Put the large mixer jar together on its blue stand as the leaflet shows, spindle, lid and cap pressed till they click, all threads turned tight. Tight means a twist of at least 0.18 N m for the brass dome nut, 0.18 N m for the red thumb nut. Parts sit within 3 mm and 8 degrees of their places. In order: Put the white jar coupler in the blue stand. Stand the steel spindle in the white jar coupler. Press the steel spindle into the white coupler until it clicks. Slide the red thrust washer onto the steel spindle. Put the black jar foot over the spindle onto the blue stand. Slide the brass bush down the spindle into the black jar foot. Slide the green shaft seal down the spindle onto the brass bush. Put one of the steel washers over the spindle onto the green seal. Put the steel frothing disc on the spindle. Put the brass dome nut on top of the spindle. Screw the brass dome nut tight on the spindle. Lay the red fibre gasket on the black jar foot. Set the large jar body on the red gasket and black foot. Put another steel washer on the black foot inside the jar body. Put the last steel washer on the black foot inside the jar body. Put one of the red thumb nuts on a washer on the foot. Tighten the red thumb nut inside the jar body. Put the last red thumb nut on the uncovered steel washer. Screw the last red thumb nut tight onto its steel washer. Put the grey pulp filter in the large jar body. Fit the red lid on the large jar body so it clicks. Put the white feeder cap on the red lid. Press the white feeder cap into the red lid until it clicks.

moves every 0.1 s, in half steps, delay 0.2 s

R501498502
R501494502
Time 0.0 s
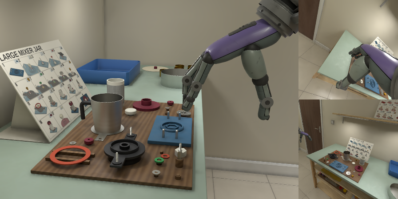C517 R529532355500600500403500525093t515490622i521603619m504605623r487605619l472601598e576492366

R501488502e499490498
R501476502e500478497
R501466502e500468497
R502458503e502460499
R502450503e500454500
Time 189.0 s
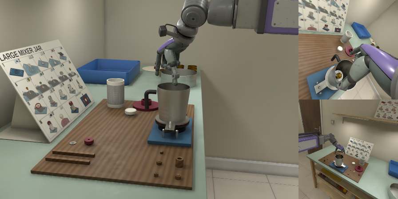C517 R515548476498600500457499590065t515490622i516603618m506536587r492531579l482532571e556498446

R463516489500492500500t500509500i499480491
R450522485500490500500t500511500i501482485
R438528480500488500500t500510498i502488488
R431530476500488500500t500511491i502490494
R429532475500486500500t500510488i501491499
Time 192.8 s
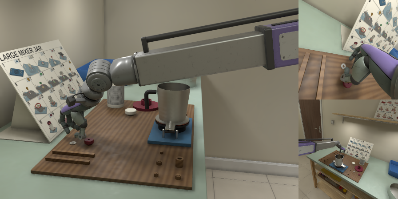C517 R447590453500600499423501564012t517526604i517569605m506536587r492531578l482532571e495534436

R504522501
R504512501
hold
Ri500500501
R501500501500498500500t500501500i500499501
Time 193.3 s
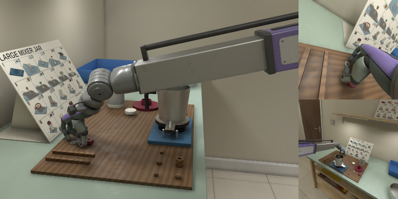C517 R447596453500600500423500564011t517526604i517569604m506536587r492531578l482532571e495539436

Rt500505500i500496500
R503500500500500500500
Ri500496500
Rt500502500i500496500
Ri500496500
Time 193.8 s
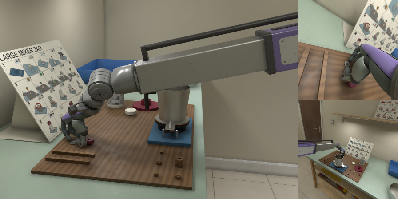C517 R447596453500600500422500563007t517529604i518567604m506536587r492531578l482532571e495539436

Rt500502500i500496500
Rt500503500i500496500
Rt500503500i500496499
Ri500496499
Rt500498500i500496500
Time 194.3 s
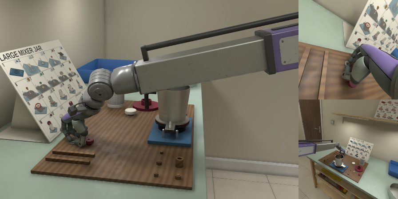C517 R447596453500600500422500563001t517533604i518561604m506536587r492531578l482532571e495539436

R501498501t500501499i500499500m500500499r500500499l501500499
Rm500499497r500499496l501500497
Rt500504498i500499499m500499496l501499497
Rm500499496r500499496l501499497
Rm500499496r500499496l501499498
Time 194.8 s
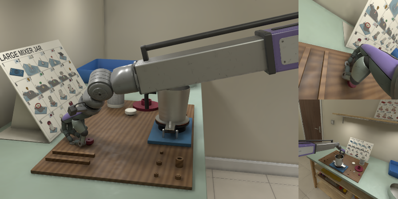C517 R447596453500600500422500563000t517532605i519559604m506536586r492531578l482532570e495539436

hold
R503496503
R504478504
R510458510
R530444535500496500500
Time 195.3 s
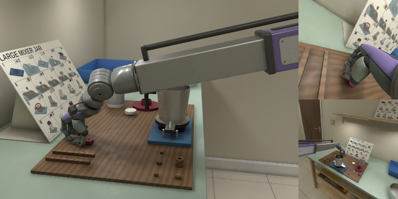C517 R447595453500600500422500563000t517534604i518561604m506534581r492530573l482531566e495539436

R551442562500494500500
R564452581500494500500
R571464588500492500500
R572474589500492500500
R576478590500492500500
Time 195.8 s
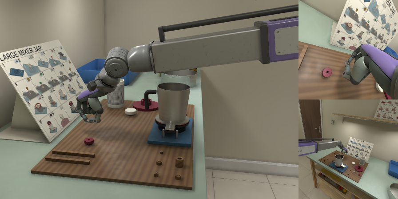C517 R456583465500600500420500560000t517534604i518561604m506534581r492530573l482531566e505528447

R584480586500492500500
R588482579500492500500
R593480573500492500500
R596480568500492500500
R600480558500492500500
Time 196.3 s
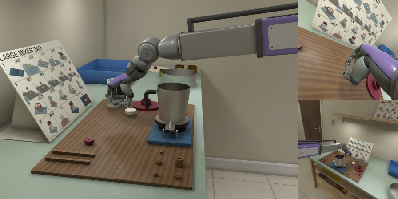C517 R480577490500600500415500553000t517534604i518561604m506534581r492530573l482531566e526523468

R606482549501492499500
R610482542501490499500
R612482535500490500500t500501499i501496498m500500499r500500498l501501499
R610486517499492499500
R602494497500492497500
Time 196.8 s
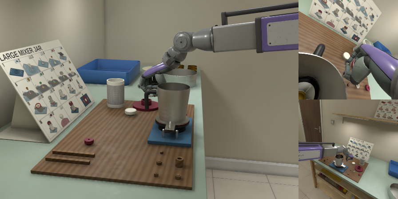C517 R508572504499600500411500545000t517534604i518561604m506534581r492530573l482531565e553519481

R566502476
R530506465500498500500
R508504475
hold
R500500500
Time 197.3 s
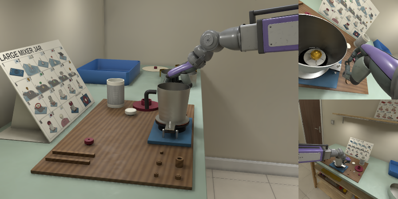C517 R526572501500600500409500541000t518534604i519561604m506534580r492530572l483531564e573518479

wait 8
R500500500
hold
R501500499
hold
hold
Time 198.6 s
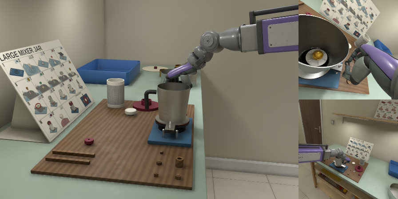C517 R526573500500600500409500541000t518534604i519561604m506534580r492530572l483531564e573518478

R501514493
R501526487
R501518490
R501506499
R501508501
R501516501
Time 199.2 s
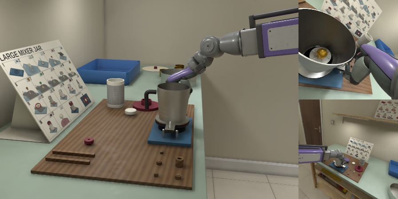C517 R526576498500600500409500541000t518534604i519561604m506534580r492530572l483532564e574521476

R501520499
R501520499
R500520500
R500518500
R503510500
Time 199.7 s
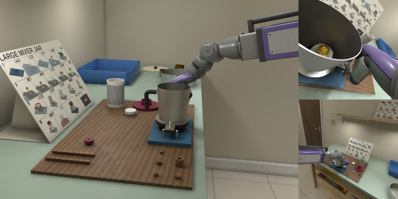C517 R526580498500600500409500541000t517534604i519561604m506534580r492530572l483532564e573524476

hold
hold
R500498500
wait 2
R501498501500498500500t500501500i500497499
Rt500501500i500499500
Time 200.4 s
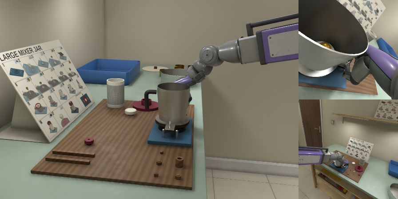C517 R526583498500600500409500541000t517534604i519561604m506534580r492530572l483532564e573527477

Rt500499500i500501500r500501500
R501498501r500500499
R504488513t500499500i500502500r500499500
R507478527t500499500m500501503r499500502l500500502
R509480534t500496500i499505501r499501503
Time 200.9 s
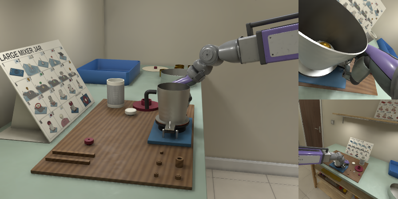C517 R526583499500600500409500540000t517533604i519561604m506534580r492530572l483532564e573527477

R507488533t500492500i499507501m500501503r499501503l500500502
R506494520t499490501i498510500m500501503r500501503l500501502
Rt499490502i498510500l500501502
Rt499494501m500501502r500500502l500501502
Rm500500502l500500504
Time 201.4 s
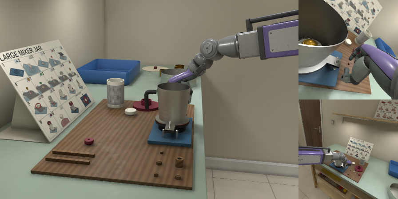C517 R528580506500600500409500540012t517526605i518569605m506536583r491531576l482532566e574524483

Rm500500502r500500501l500500503
Rt501498503i500504505m499502504
Rt502491510i500512511m498514520
Rt501481514i503521513m498536533
Rt498475512i504523508m500557531
Rt499481507i505512504m501553518
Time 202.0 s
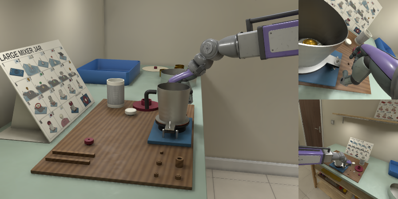C517 R528580506500600500409500540024t517519607i516578608m506537588r492531578l482532570e574524483

Rt500488502i505506500m502535504
Ri504502499m501516499
Rt499498500i502502499
Rt498503500i501500500m501499500
R499500504500504500500t498507500i500496502m500494500
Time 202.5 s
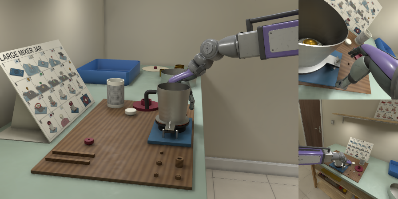C517 R528580506500600500409500540093t517491622i523602619m506603623r492531578l482532570e574524483

R499500510500510500500t499509500i500493503m500491500
R497500514500518500500t499510500i500491503m500489500
R499500518500524500500t500511500i500492502m500489500
R497500523500530500500t500511500i500491502m500489500
R496500527500536500500t500510500i500491501m500489500
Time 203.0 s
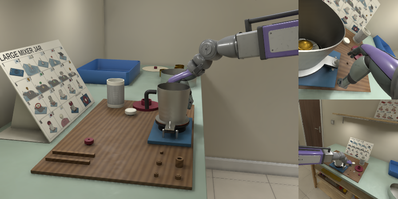C517 R527580507500600500411500545084t515498622i524598621m506597623r492531578l482532570e573524483

R494500528500538500500t500508500i500490501m500489500
R494502528501538499500t500506500i500489500m500489500
R494502528501538499500t500505500i500490500m500489500
R494502528501538501500t500505500i500492500m500495500
R494502528501536501500t500506500i500495500m500495500
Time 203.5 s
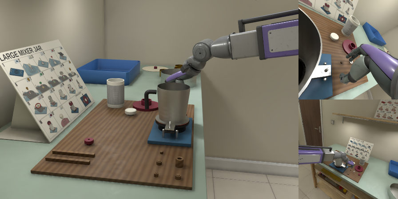C517 R526580515500600499432501573051t515514622i524582623m506578623r492531578l482532570e567524483

R496504527500536500500t500507500i500494500
R496504527500538500500t500507500
R496504530500538500500t500501499i500495499m500497499r500500498l500500499
R496504530501538499500t500500499i500499500m500499500r500500499l500500501
R494504528501536499500t500501500
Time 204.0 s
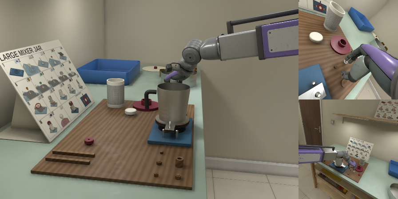C517 R524582522500600499461500592033t515523622i524571623m506570623r492531578l482532570e559526485

R496506524500532500500t500505500i500499500m500499500r500499498l501500500
R497506520500528500500r500499496l501500497
R499508516500520500500t500501500i500501500m500501500r500500501l500501501
R499508510500514500500i500501500r500501501
Rl500501502
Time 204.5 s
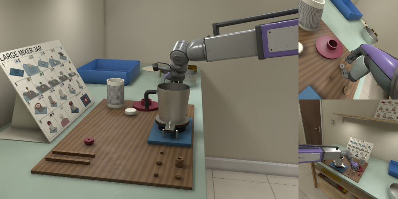C517 R523583529500600499490500599028t515526622i524569623m506569623r492531577l482532570e549528489

R501500501
hold
hold
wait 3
R501510499
R501522496
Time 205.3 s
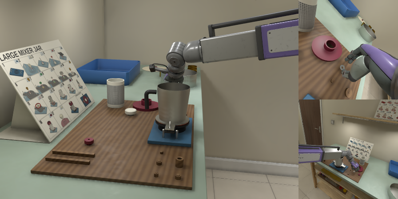C517 R522585531500600500499500600029t515526622i524569623m506570623r492532578l482533570e547529490

R500526497
R501522499
R501514499
hold
hold
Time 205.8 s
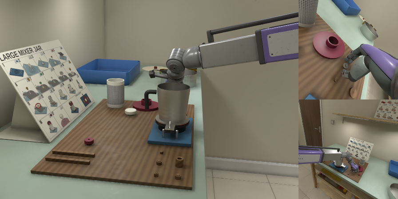C517 R522590530500600500499500600029t515526622i524569623m506570623r492532578l482533570e547533490

Rt500502500i500498500m500498500
Rt500505500i500495500m500495500
hold
Rt500504500i500495500m500495500
Rt500504500i500495499m500495500
Rt500504500i500495499m500495500
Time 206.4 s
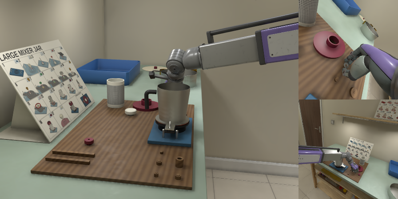C517 R522591530500600500499500600020t515530622i524565623m506565623r492532578l482533570e547534490

Rt500504500m500495500
Rt500499500i500503501m500497500
Rt500503498i500502500m500499499r500499499l501499500
Rt500504498r500499497l501499498
Rt500506499i500498500m500499499r500499496l501499497
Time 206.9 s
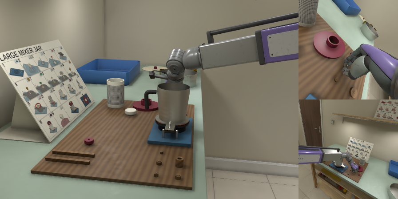C517 R522591530500600500499500600015t515531622i524562623m506560623r492532578l482533570e547534490

Rt500503500m500497499r500499496
hold
Rl501500499
Rr500500498
R501496501
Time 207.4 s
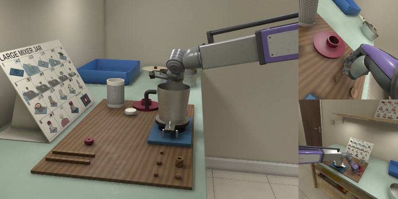C517 R522591530500600500499500600013t516533622i524562623m506561623r492530574l482531567e547534490

R503478500
R503456497
R500426489500502500500
R500402477500504500500
R500396460501508501500
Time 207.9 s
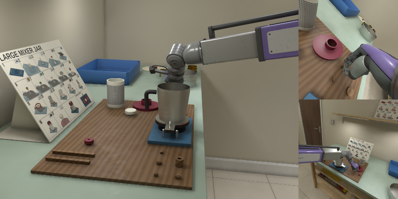C517 R522584530500600500499500600013t516533622i524562623m506561623r492530573l482531566e547530489

R500400443500510503500
R497412426500512503500
R497426412500516503500
R496440400500518506500
R496450394500518506500
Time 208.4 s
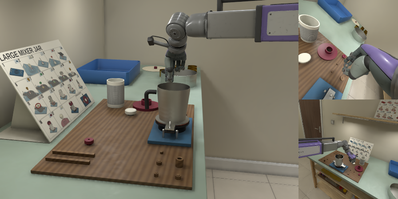C517 R521558515498600500508500600013t516533622i524562623m506561623r492530573l482531566e547508478

R496456391499518504500
R496462388499520504500
R496464388501520504500
R494464390501520504500
R494470387499522504500
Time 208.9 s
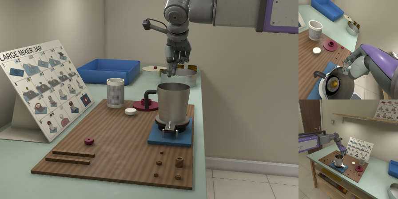C517 R520547489493600502523500597013t516533622i524562623m506561623r492530573l482531566e545497453

R496480385499528504500
R496502394501540504500
R497528409501550504500
R499558442500554503500
R501580473499556501500
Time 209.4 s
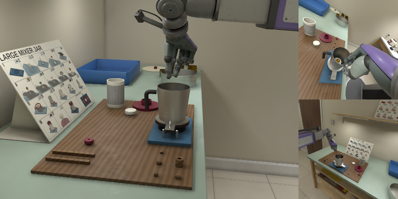C517 R518542457489599507552499586013t516533622i524562623m506560623r492530573l482531566e539493428

R503594500500554500500
R504596516500550500500
R504578518497540500500
R504552516497526500500
R503524508500512500500
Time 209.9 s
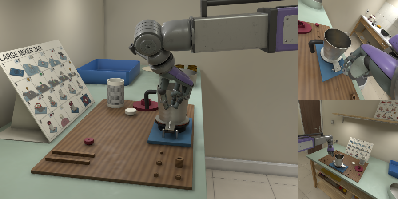C517 R518565453493599513586500551013t516533622i524562623m506560623r492530573l482531566e526511427

R503506503500504500500
hold
hold
Rt499504499m500499500
hold
hold
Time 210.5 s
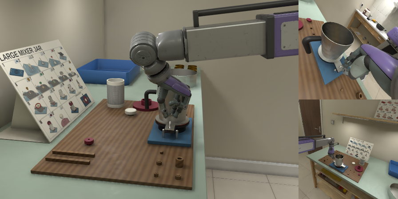C517 R519570454494599513590500543013t516533622i524562623m506560623r492530573l482531566e523517431

hold
hold
R503506506
R501512510
R503514511t501503499
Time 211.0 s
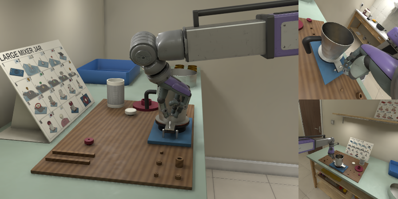C517 R519570454494599513590500544013t515533622i524562623m506561623r492530573l482531566e523517431

R503514511
hold
R503504503
R503510500
R503520500
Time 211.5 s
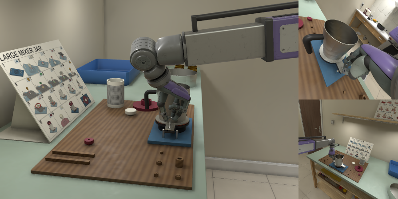C517 R519573457494599513590500544013t515533622i524562623m506561623r492530573l482531566e523520432

R501524501
R501522501
R501512501
hold
hold
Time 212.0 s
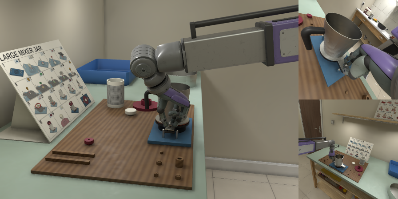C517 R519578457494599513590500544013t515533622i524562623m506561623r492530573l482531566e523525432

hold
Rt501502500m500499500
R501500501500498500500t499500500i500501500m500501500r500501500
Rt500499500r500501500
R501496499500498500500i500501500r500499500
R501484493500490500500t500498500i500501500m500502500r500499500
